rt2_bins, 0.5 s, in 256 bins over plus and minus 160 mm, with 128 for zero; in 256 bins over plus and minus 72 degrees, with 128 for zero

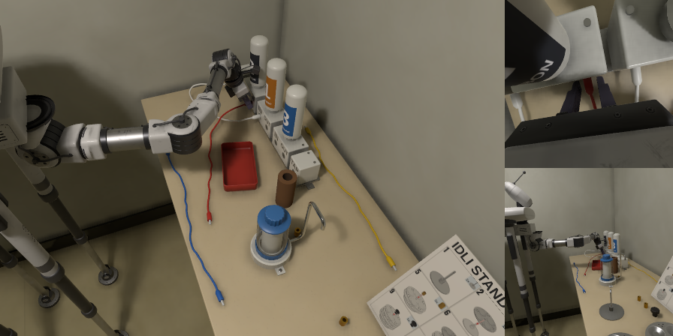R 888 197 45, 39 -1 -92, 0 -100 1, 30. Base. Camera 487 -820 968, 25 59 -77, 93 -37 2

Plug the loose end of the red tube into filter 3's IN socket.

0 114 122 149 128 128 124 185 128 128 128
